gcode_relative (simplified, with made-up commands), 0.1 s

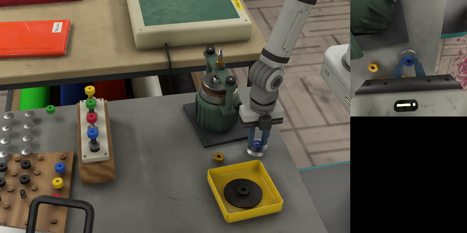R 474 179 37, 0 0 -100, -100 1 0, 29. Base. Camera 920 1184 1020, -16 -75 -64, -98 21 0

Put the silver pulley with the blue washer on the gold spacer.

G91 G1 X0.0 Y0.0 Z-1.8 A0.0 B0.0 C0.0 S0.0
